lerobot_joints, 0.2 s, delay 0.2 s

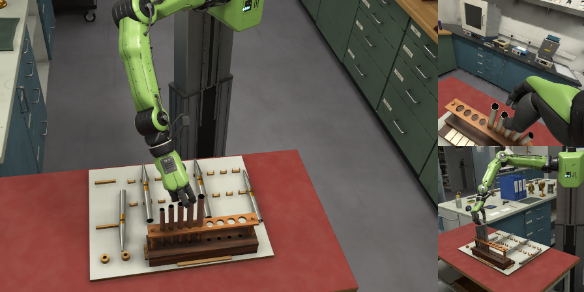R joints -50 113 77 12 141, 516 -544 1178, 12 27 -96, 92 -40 0, 26, tips 15 26 124, 24 67 126, 6 67 125, -10 40 66. Torso joints 939. Base. Camera 1192 -1070 2167, -54 49 -68, 63 77 6
{"j1.pos": -50.2, "j2.pos": 112.8, "j3.pos": 76.9, "j4.pos": 11.5, "j5.pos": 141.4, "grip.pos": 27, "thumb_x.pos": 14.9, "thumb_y.pos": 26.5, "thumb_z.pos": 124.5, "index_x.pos": 24.2, "index_y.pos": 67.4, "index_z.pos": 125.6, "middle_x.pos": 6.3, "middle_y.pos": 66.7, "middle_z.pos": 125.3, "ring_x.pos": -9.6, "ring_y.pos": 40.3, "ring_z.pos": 65.9, "t1.pos": 939.0, "forward.pos": 0.0, "left.pos": 0.0, "turn_left.pos": 0.0}

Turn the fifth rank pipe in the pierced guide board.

{"j1.pos": -49.6, "j2.pos": 109.1, "j3.pos": 77.5, "j4.pos": 7.6, "j5.pos": 147.2, "grip.pos": 27, "thumb_x.pos": 15.0, "thumb_y.pos": 26.6, "thumb_z.pos": 124.5, "index_x.pos": 24.2, "index_y.pos": 67.9, "index_z.pos": 125.6, "middle_x.pos": 6.3, "middle_y.pos": 66.8, "middle_z.pos": 125.3, "ring_x.pos": -9.6, "ring_y.pos": 40.4, "ring_z.pos": 65.9, "t1.pos": 939.0, "forward.pos": 0.0, "left.pos": 0.0, "turn_left.pos": 0.0}
